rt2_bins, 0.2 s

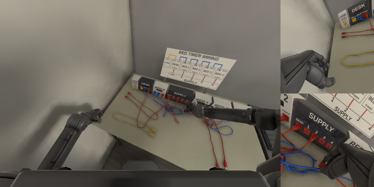R 492 -361 57, 6 12 -99, 88 -47 0, 8, tips 15 27 104, 20 48 106, 4 48 106, -10 41 101, -23 41 92. L 402 260 121, 3 -14 -99, -99 -17 0, 28, tips 13 -19 104, 17 -60 105, 3 -59 105, -11 -60 102, -23 -62 91. Base. Head 0 50. Camera 129 -1 705, 64 0 -77, 0 -100 0

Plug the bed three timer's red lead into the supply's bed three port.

0 142 148 130 128 128 75 255 128 128 128 128 128 128 128 128 128 128 128 128 128 128 128 128 128 128 128 128 128 168 128 128 128 128 128 128 128 128 128 128 128 128 128 128 128 128 128 128 128 128
